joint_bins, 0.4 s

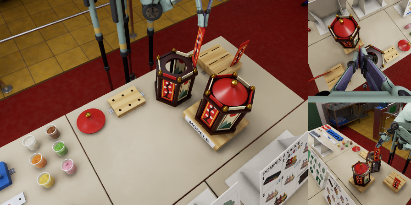R joints -42 117 45 101 66 95 -30, 622 -190 419, 36 -39 -85, -73 -68 1, 3. Torso joints 612. Base. Camera 893 -842 902, -33 44 -84, 78 62 2

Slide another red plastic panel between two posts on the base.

125 125 129 135 129 125 125 0 128 128 128 128
